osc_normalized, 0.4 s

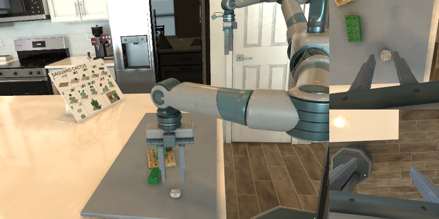R 447 -402 277, 0 0 -100, 0 -100 0, 128. L 454 603 68, 0 0 -100, -96 -29 0, 43. Base. Camera 199 1246 537, 36 -87 -35, -93 -36 -7

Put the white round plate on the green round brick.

[0.000, 0.000, 0.000, 0.000, 0.000, 0.000, -1.00, -0.013, 0.016, -0.022, 0.000, 0.000, 0.000, 0.32, 0.000, 0.000, 0.000]
